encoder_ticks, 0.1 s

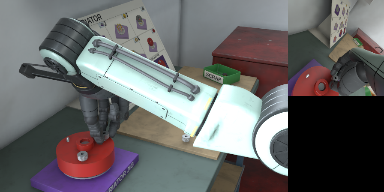R joints -8 19 90 -39 -105 78, 615 -51 893, 0 0 -100, 13 -99 0, 13, tips 19 41 148, 31 72 149, 8 73 150, -14 50 70. Torso joints 704. Camera 237 451 1278, 44 -79 -43, -88 -48 0
1958,2264,3074,1606,849,2941,13,19,41,148,31,72,149,8,73,150,-14,50,70,704

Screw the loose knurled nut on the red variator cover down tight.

1968,2221,3139,1633,923,2808,13,20,41,148,31,73,149,8,74,150,-13,49,70,703
